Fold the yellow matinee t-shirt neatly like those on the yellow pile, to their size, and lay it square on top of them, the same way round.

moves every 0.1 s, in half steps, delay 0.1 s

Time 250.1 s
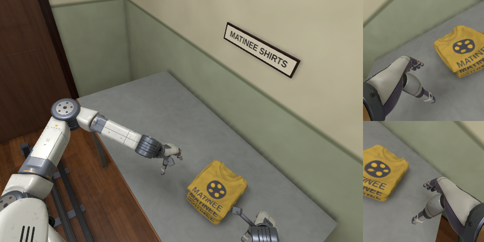C545 R583709321493599507570500571096t515490624i521603625m504604625r487605622l472604603e556657218 L505708387508599493432501426096t515510624i521397625m504396625r488395622l472397603e405651398

R486470471495500496500l500501499 L472472481503506505500m500498500
R486474475497500497500 L478474483503506505500
R492486485 L488486492
hold
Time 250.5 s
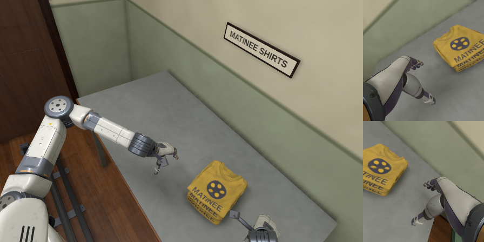C545 R581703316495600505570499571096t515488623i521606624m504606625r487607622l473602604e554655213 L500703384505600495430500429096t515512623i521394624m504394625r487393622l472397603e402648398

hold
hold
hold
hold
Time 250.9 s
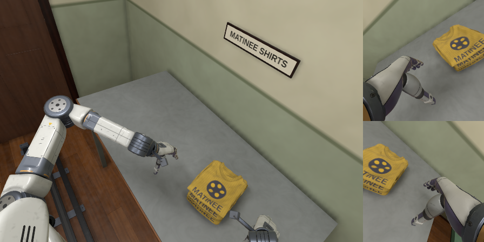C545 R581704316495600505570500571096t515488623i521606624m504606625r487607622l473601604e554655213 L501704384505600495430500429096t515512623i521394624m504394625r487393622l473397603e402648398

hold
L500500500
hold
hold
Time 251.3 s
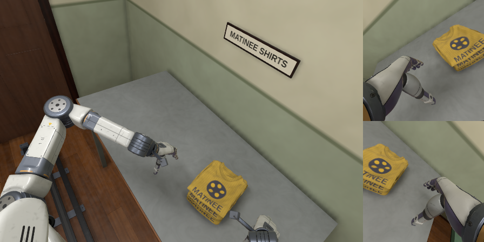C545 R581704316495600505570500571096t515488623i521606624m504606625r487607622l473601604e554655213 L501704384505600495430500429096t515512623i521394624m504394625r487393622l473397603e402648398

hold
hold
hold
hold
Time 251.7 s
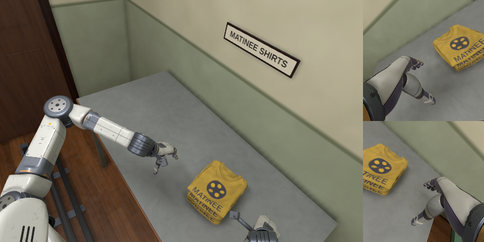C545 R581704316495600505570500571096t515488623i521606624m504606625r487607622l473601604e554655213 L500704384505600495430500429096t515512623i521394624m504394625r487393622l473397603e402648398

done
